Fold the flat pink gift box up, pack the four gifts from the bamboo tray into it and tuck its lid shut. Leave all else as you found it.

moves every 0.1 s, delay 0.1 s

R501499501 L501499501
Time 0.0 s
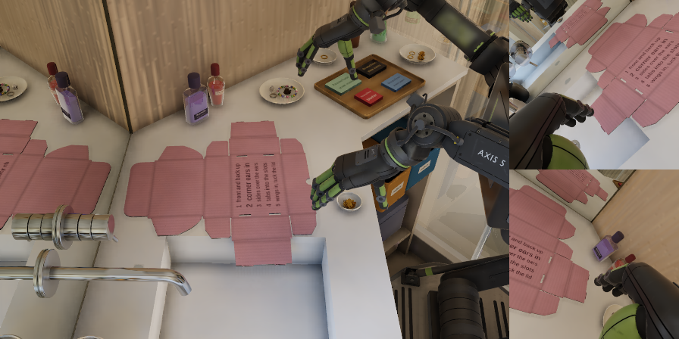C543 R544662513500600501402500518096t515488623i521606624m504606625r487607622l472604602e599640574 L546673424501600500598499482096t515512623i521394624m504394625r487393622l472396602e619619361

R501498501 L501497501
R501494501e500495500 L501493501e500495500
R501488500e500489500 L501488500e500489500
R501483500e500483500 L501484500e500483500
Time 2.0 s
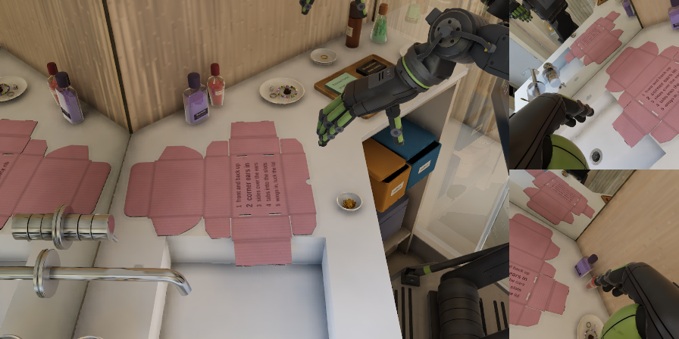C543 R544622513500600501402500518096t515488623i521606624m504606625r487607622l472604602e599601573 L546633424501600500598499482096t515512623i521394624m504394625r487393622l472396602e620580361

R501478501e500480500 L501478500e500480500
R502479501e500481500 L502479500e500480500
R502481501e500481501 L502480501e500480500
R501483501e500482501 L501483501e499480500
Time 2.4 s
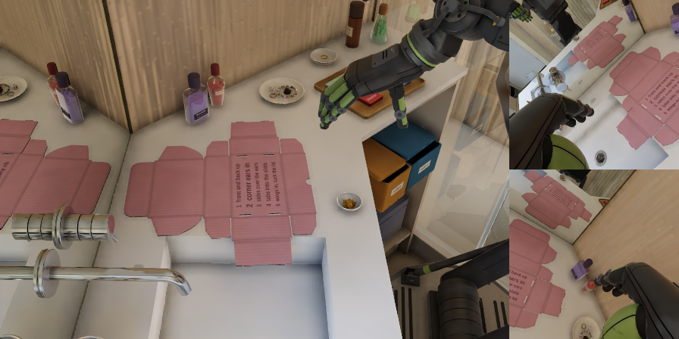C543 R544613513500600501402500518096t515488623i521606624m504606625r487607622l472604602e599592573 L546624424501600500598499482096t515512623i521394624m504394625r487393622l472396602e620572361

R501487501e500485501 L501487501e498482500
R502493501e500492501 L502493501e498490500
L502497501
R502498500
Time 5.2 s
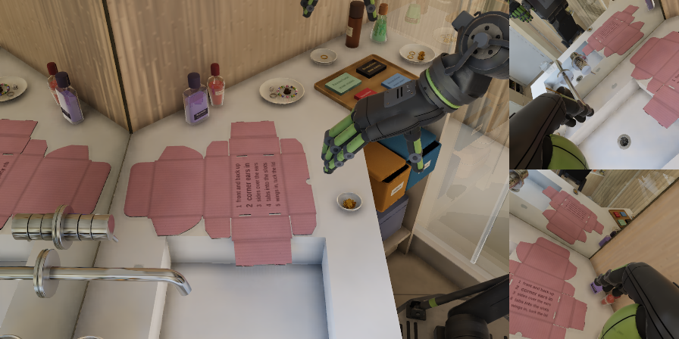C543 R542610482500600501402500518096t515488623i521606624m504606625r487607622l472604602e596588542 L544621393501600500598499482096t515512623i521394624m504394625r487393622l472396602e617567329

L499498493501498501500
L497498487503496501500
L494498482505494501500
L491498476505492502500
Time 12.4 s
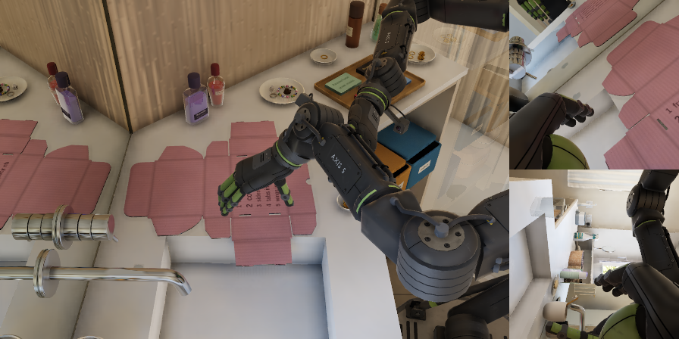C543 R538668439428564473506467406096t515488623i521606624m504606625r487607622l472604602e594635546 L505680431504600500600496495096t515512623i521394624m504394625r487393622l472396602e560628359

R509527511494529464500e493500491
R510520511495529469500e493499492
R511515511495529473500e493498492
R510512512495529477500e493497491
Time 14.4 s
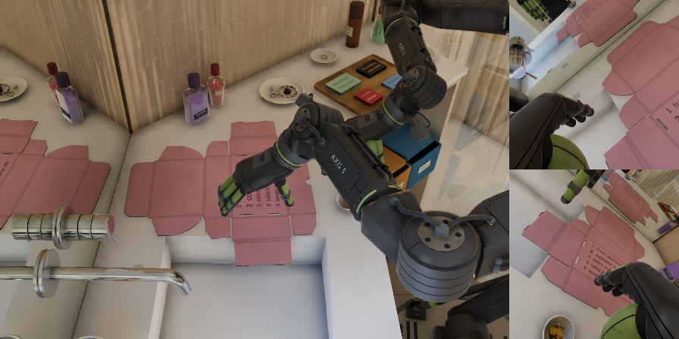C543 R555686459500600500400500503096t515488623i521606624m504606625r487607622l472604602e585633535 L505680431504600500600496495096t515512623i521394624m504394625r487393622l472396602e560628359

hold
hold
R502498500
hold
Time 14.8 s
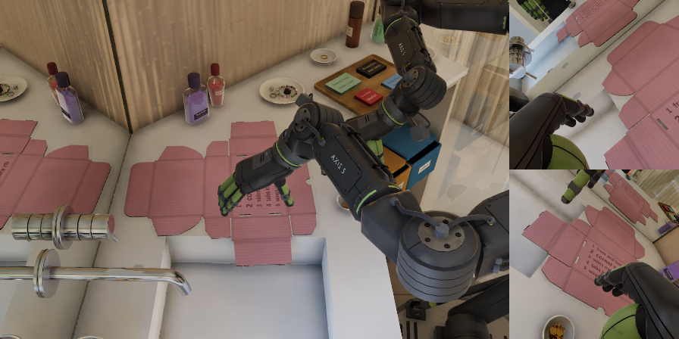C543 R555685459500600500400500503096t515488623i521606624m504606625r487607622l472604602e585633535 L505680431504600500600496495096t515512623i521394624m504394625r487393622l472396602e560628359

hold
hold
hold
Li501500500r500513502l500503502
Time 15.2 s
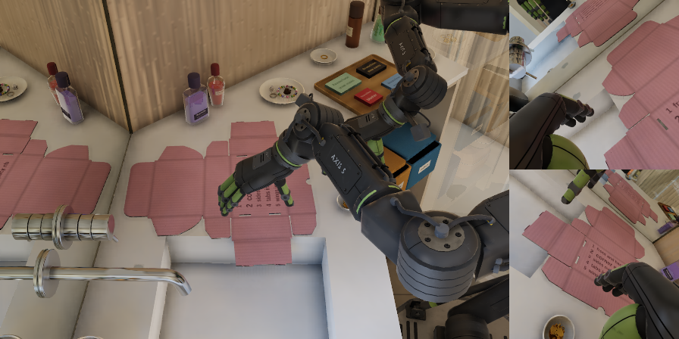C543 R555685459500600500400500503096t515488623i521606624m504606625r487607622l472604602e585633535 L505680431504600500600496495096t515512623i521394624m504394625r487393622l472396602e560628359

Li502500500m501500500r501546492l502524507
Lm502500500r502561468l506556494
Li502500500r502550450l507561465
Lr501521456l504539454
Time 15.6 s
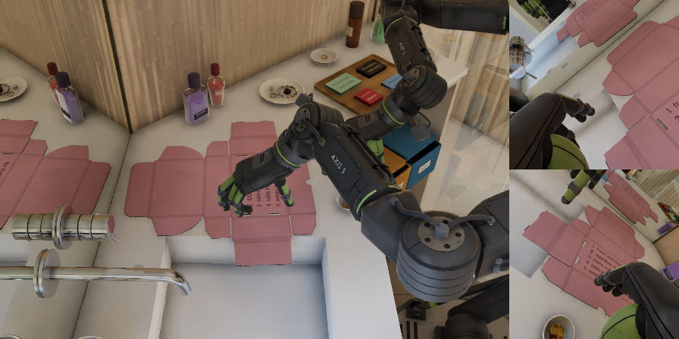C543 R555685459500600500400500503096t515488623i521606624m504606625r487607622l472604602e585633535 L505680431504600500600496495096t515512623i523395624m506394625r489455593l477451597e560628359

Lr501505475l502510464
Ll500500488
Lr501500496l501500498
Lr500500498l501500498
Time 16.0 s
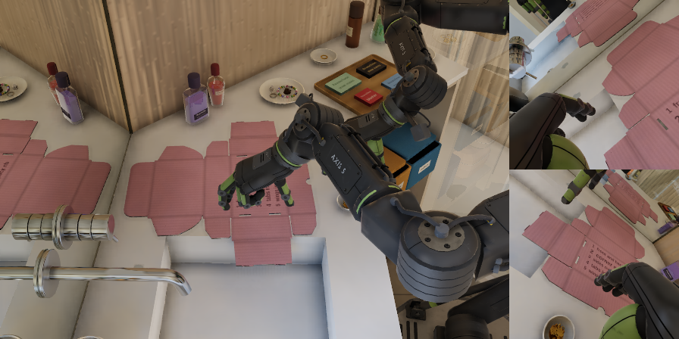C543 R555685459500600500400500503096t515488623i521606624m504606625r487607622l472604602e585633535 L505680431504600500600496495096t515512623i524395624m506394625r490460568l479462563e560628359

Ri501500500r500487501l500497502 Ll500499497
Ri502500500m501500500r500460494l502476507 Ll500499497
Rm502500500r502439468l506444494
Ri502500500m502500500r503448451l507439465
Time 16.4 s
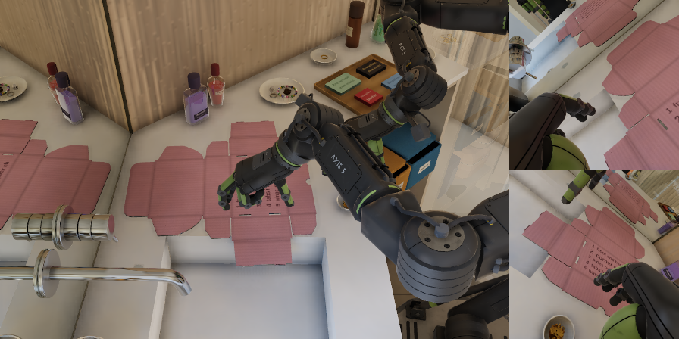C543 R555685459500600500400500503096t515488623i523605624m505606625r487565614l474577609e585633535 L505680431504600500600496495096t515512623i524395624m506394625r490460566l479461560e560628359

Rr502475452l504461454
Rr501495473l502490464
Rl500500488
Rt500502501i500498501m500498500l501501494
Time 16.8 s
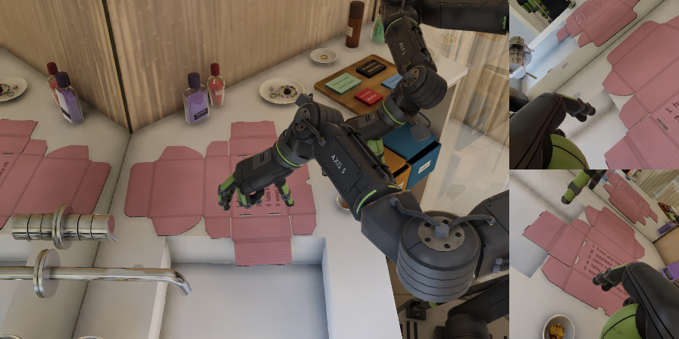C543 R555685459500600500400500503096t515488623i524605624m506606625r490540567l478539562e585633535 L505680431504600500600496495096t515512623i524395624m506394625r490460566l479461560e560628359

R502503500t500504501i500496501r500500499
R502509500t500501500m500499500
R502512501t500503501i500496501m500497500
R501512501t500504501i500498500
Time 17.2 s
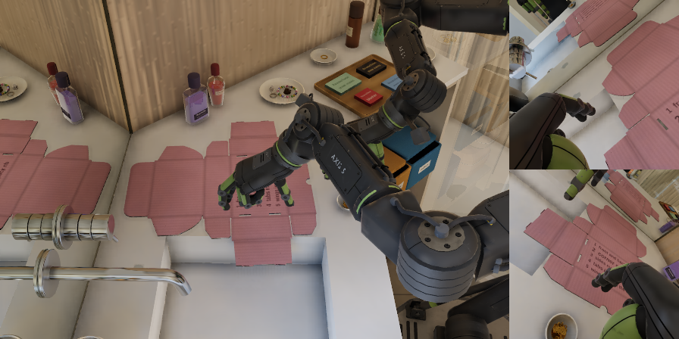C543 R555689459500600500400500503096t515490624i524601626m506604625r490540566l479539559e586635535 L505680431504600500600496495096t515512623i524395624m506394625r490460566l479461560e560628359

R502513501501500500500i500498500m500495500
R502513500t500505501m500499500
R502512500t499500500m500499500
R502512500t500501500m500499500
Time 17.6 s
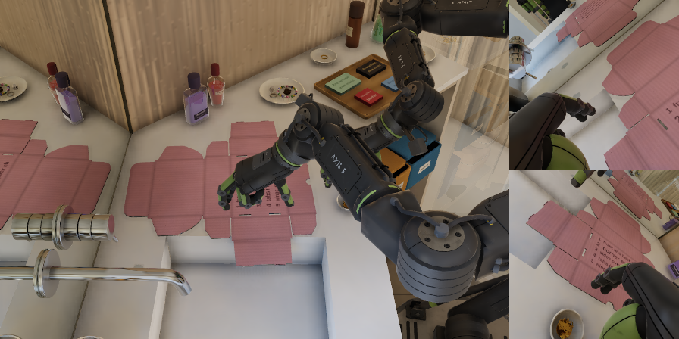C543 R555695459500600500400500503090t515496625i524599626m506601625r490540566l479539559e586638535 L505680431504600500600496495096t515512623i524395624m506394625r490460566l479461560e560628359

R502513501t500505501i500497501m500496501r500500498l500500499e501504500
R501513501t500503500i500496500m500495500r500500501l500500501
R501514500t500502499m500495500r500500501l500500501
R502516500i500498499m500496499l500500501
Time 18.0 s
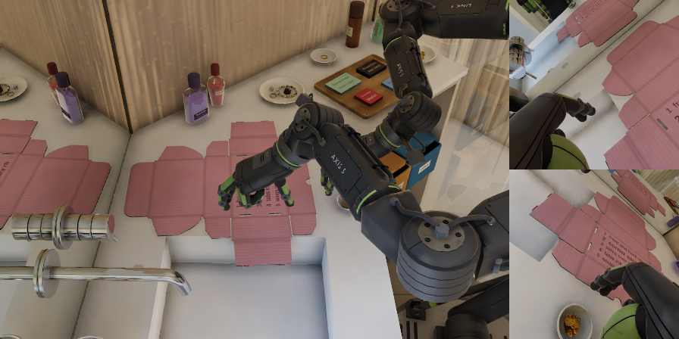C543 R555701459500600500400500502082t515499625i524595626m506596625r490540566l479539560e587641534 L505680431504600500600496495096t515512623i524395624m506394625r490460566l479461560e560628359

R502518501t500502500i500497500m500495500
R501519501t500504500i500496500m500495500
R501514501t500505500i500498500m500498500r500500499l500500499
Rt500499500m500499500r500500499
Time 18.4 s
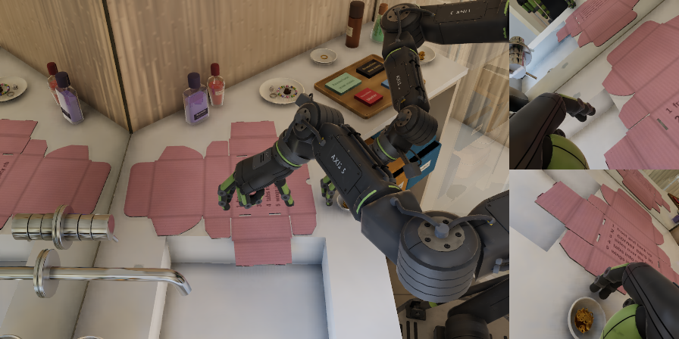C543 R556709459500600500400500503074t515502625i524591626m506591625r490540566l478539560e588646534 L505680431504600500600496495096t515512623i524395624m506394625r490460566l479461560e560628359

Rt500501500i500499500m500498500
Rt500506500i500496500m500495500r500500498l501500498
Rt500509500i500495500m500495500r500500497l501501497
Rt500508500i500496500m500495500r500500497
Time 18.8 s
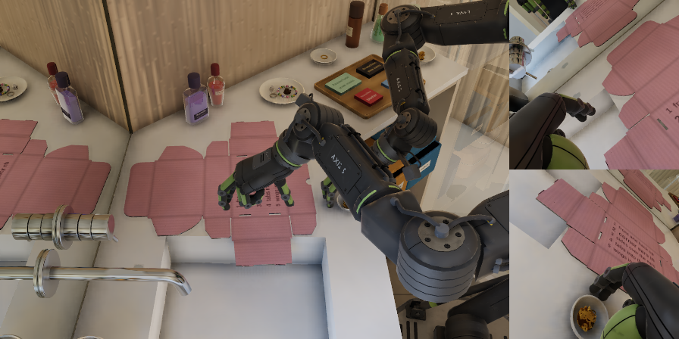C543 R556709459500600500400500503066t515507625i524588625m506587625r490540564l479539558e589646534 L505680431504600500600496495096t515512623i524395624m506394625r490460566l479461560e560628359

Rt500507500i500495500m500495500r500500497l501501497
Rt500507500i500495500m500494500r500500497
Rt500506500i500494500m500495500l500500498
Rt500506499i500494499m500494499r500501497l500500498
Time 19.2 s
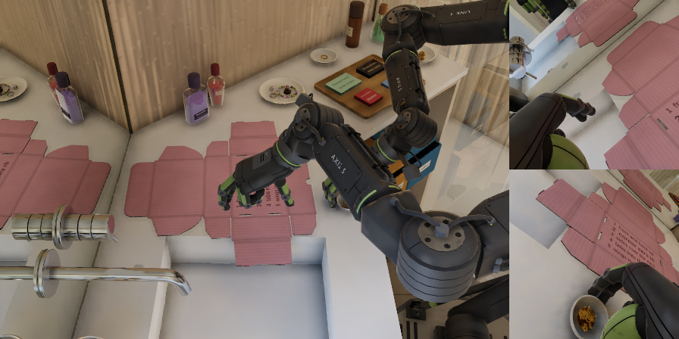C543 R556709459500600500400500503052t515514625i524582625m506581625r490540560l479540555e589646534 L505680431504600500600496495096t515512623i524395624m506394625r490460566l479461560e560628359

Rt500506499i500494500m500494499l500500498
Rt500506499i500494500m500494499r500501497l500501498
R501499500t500507499l500501498
Ri500495500m500495500r500501498
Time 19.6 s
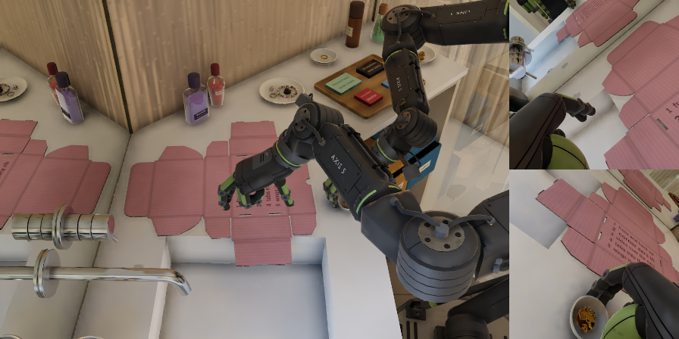C543 R556709459500600500400500503046t515517624i524578625m506577625r490541557l478541552e589646534 L505680431504600500600496495096t515512623i524395624m506394625r490460566l479461560e560628359

Rt500508500l500501499
Rt501508499r499501499
Rt501507499r499502499
Rt501506499i499497499
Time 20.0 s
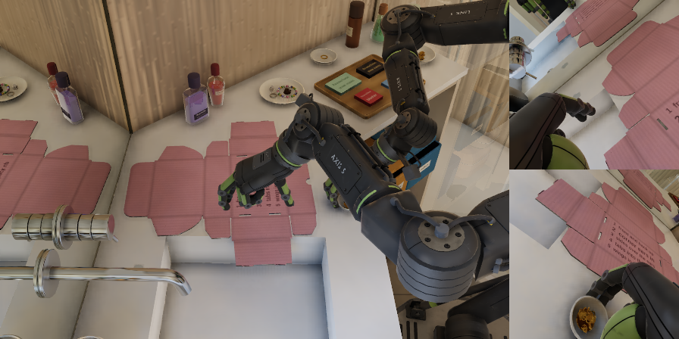C543 R556709459500600500400500503045t515517624i524578626m506577625r490542556l478542551e588646534 L505680431504600500600496495096t515512623i524395624m506394625r490460566l479461560e560628359

Rt500504500m501497500r500500501l501500501
R501492500t500504500i499498500r500499502l501499501
R500483501t500506500m500497499r500499502l501499502e497489502
R495480510e500484510
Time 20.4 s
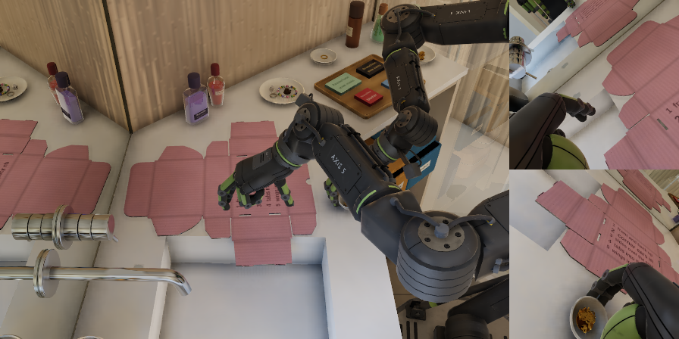C543 R555706459500600500400500502046t515516624i523578626m506576626r490542557l479541552e588644534 L505680431504600500600496495096t515512623i524395624m506394625r490460566l479461560e560628359

R488483522t500505500e506484518
R482490533r500500501e513485527 L501499501
R478495540e517486529
R477498543e518488526
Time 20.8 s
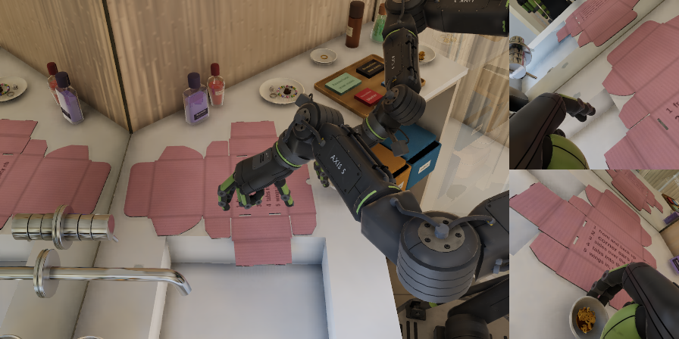C543 R548701472500600500400500503046t515516625i523578626m506576625r490542559l479541553e593637544 L505680431504600500600496495096t515512623i524395624m506394625r490460566l479461560e560628359

R476498543l500500501
R476499542r500500501
R476499542
R476499542
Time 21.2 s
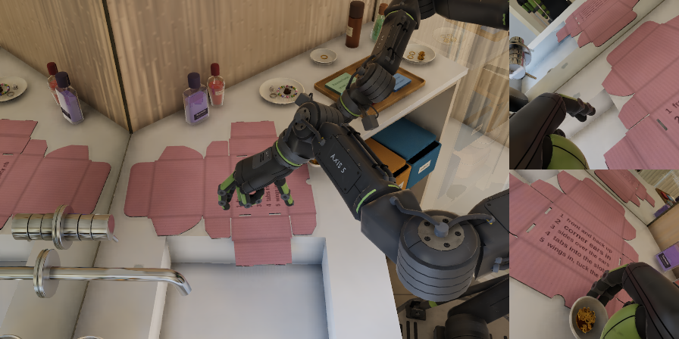C543 R537701491500600500400500502046t515516625i523578626m506576625r490542560l478541554e601633554 L505680431504600500600496495096t515512623i524395624m506394625r490460566l479461560e560628359

R476498541e510490511
R477498541
R477498541
R477499542
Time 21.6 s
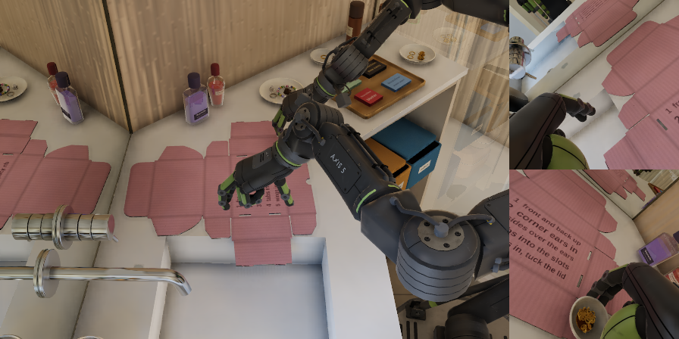C543 R526701509500600500400500503046t515516625i523578626m506576625r490542560l478541554e605630558 L505680431504600500600496495096t515512623i524395624m506394625r490460566l479461560e560628359

R476498541
R476498542
R477498541l501499500e495495497
R477499541
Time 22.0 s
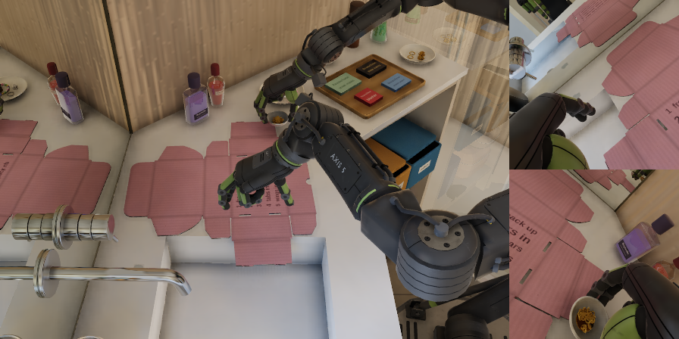C543 R515701528500600500400500503046t515516625i523578626m506576625r490542560l478541554e605628559 L505680431504600500600496495096t515512623i524395624m506394625r490460566l479461560e560628359

R477499540
R481503533
R486508524
R493508514
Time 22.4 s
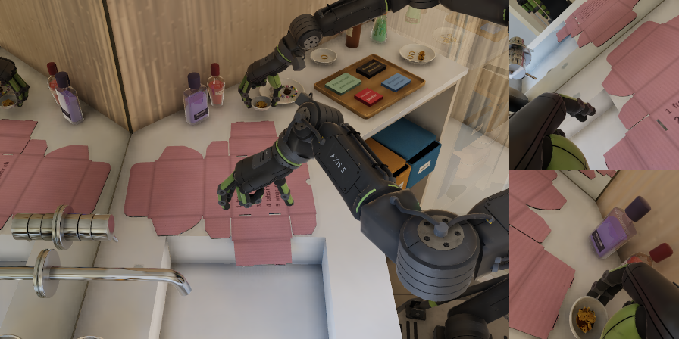C543 R506703543500600500400500503046t515516625i523578626m506576625r490542560l479540554e601630555 L505680431504600500600496495096t515512623i524395624m506394625r490460566l479461560e560628359

hold
R501499499
hold
hold
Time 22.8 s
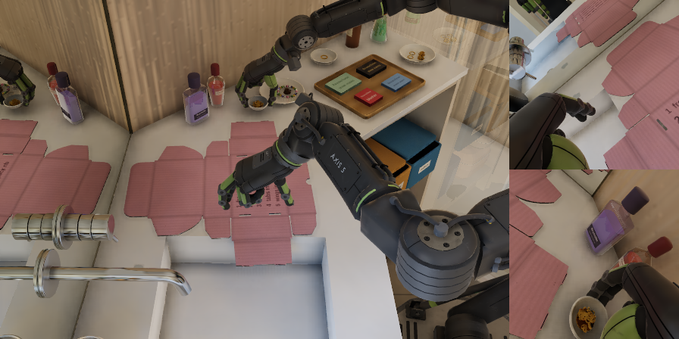C543 R505704545500600500400500503046t515516625i523578626m506576625r490542560l479540554e601631555 L505680431504600500600496495096t515512623i524395624m506394625r490460566l479461560e560628359

hold
hold
R501498498
hold
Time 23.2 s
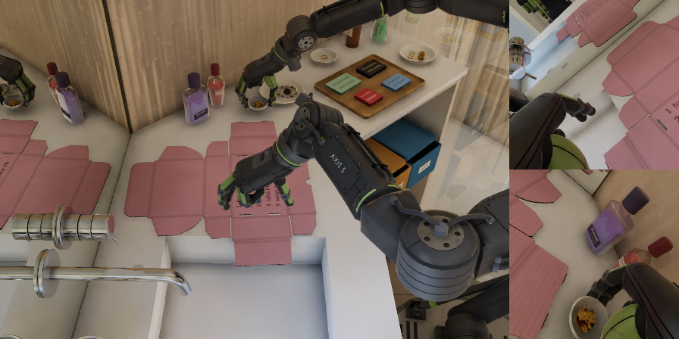C543 R505705544500600500400500503046t515516625i523578626m506576625r490542560l479540554e601631555 L505680431504600500600496495096t515512623i524395624m506394625r490460566l479461560e560628359

R501498498
hold
hold
R501503499
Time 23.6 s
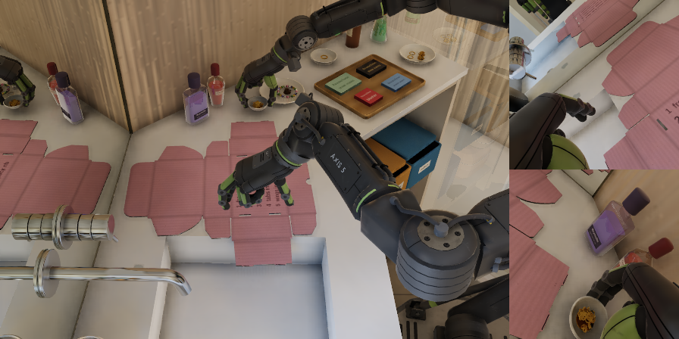C543 R505704544500600500400500503046t515516625i523578626m506576625r490542560l479540554e601631554 L505680431504600500600496495096t515512623i524395624m506394625r490460566l479461560e560628359

R501507499
R502509499
R501508500500500500500t500503500i500498500m500498500
Rt500501500i500499500m500499500
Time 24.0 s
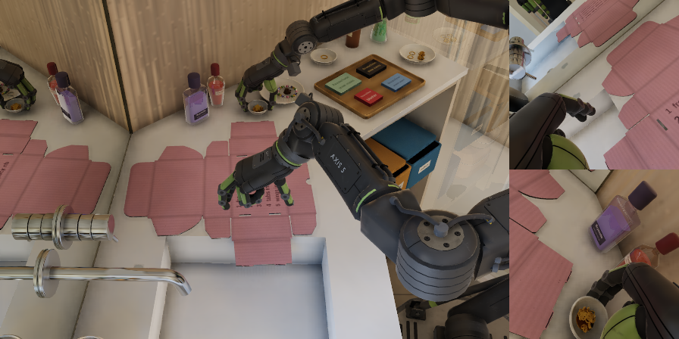C543 R505709544500600500400500503047t515516625i523578626m506576625r490542560l479540554e600634553 L505680431504600500600496495096t515512623i524395624m506394625r490460566l479461560e560628359

R502500499t500499500i500501500m500501500
Rt500497500i500504500m500503500
Rt500495500i500506500m500505500
Rt500490500i500510500m500511500r500500502l500500502
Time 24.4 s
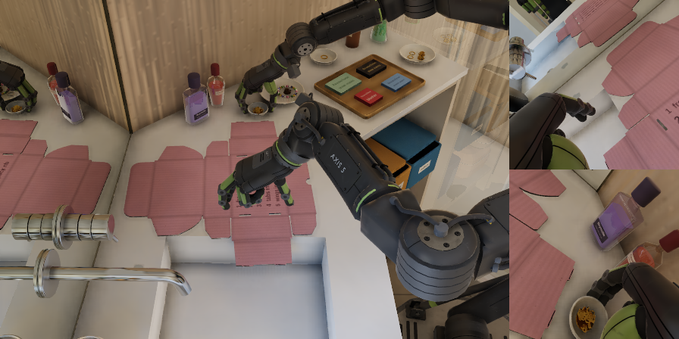C543 R505709544500600500400500503053t515513625i523581626m506579625r490542560l479540554e600634553 L505680431504600500600496495096t515512623i524395624m506394625r490460566l479461560e560628359

Rt500492500r500500503l500499503
Ri500504500l500498503
Rr500500502l501499503
Rr500500502
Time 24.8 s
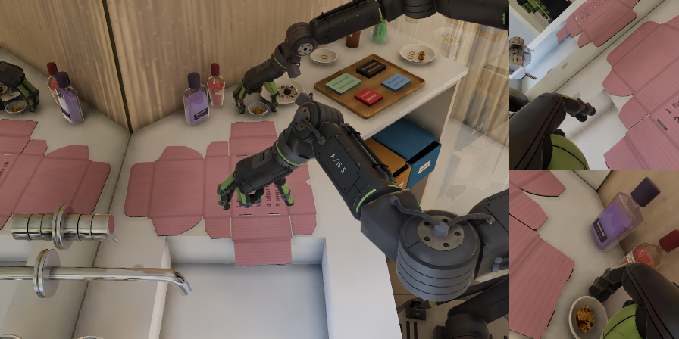C543 R505709544500600500400500503069t515505625i523588626m506588625r490542563l479538558e600634553 L505680431504600500600496495096t515512623i524395624m506394625r490460566l479461560e560628359

Rr500500502
Rl500501501
R501499499r500499501
R501497499t500498500i500502500m500502500r500499501 L501500499
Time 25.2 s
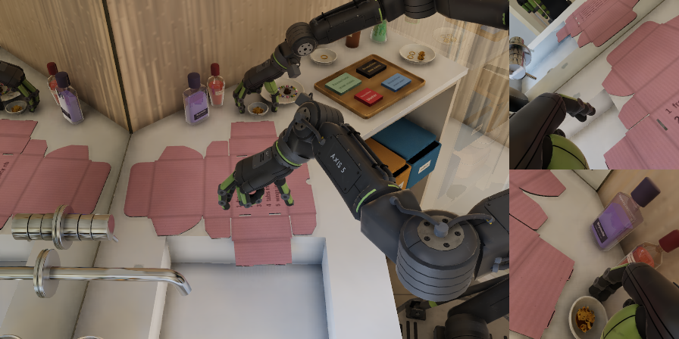C543 R505709544500600500400500503069t515505625i523588626m506589625r490541565l479539559e600634553 L505680431504600500600496495096t515512623i524395624m506394625r490460566l479461560e560628359

R501485499 L501504499
R501474497t500496500i500505500m500504500r500499501 L500509499
R499475491500498500500e496487500 L500515499
R498483485500496499500t500495500i500505500m500505500 L499519498
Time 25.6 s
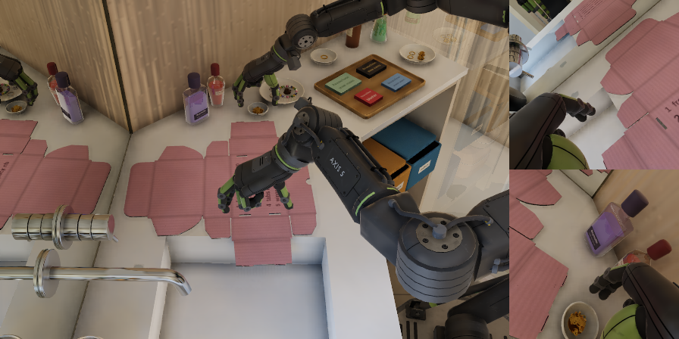C543 R504701543500600500400500502076t515501625i524593626m506592625r490540566l479539559e601630555 L504684431504600500600496495096t515512623i524395624m506394625r490460566l479461560e560630359

R496490481500496499500 L498521498e500507503
R496496480500496499500t500495500i500505500m500506500 L498522498
R496497481500496499500 L499521499
R497497482500496499500t500495500i500505500m500505500 L500521499499500501500
